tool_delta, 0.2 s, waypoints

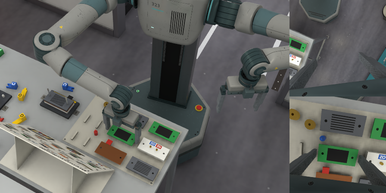R -62 1401 813, 0 100 0, 88 0 -47, 128. L 366 1188 802, 0 100 0, 100 0 8, 128. Base. Camera 2279, 2 81 58, 100 -2 0

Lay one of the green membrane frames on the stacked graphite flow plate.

R499500503500499499500 L500500500500500500500 B501500500
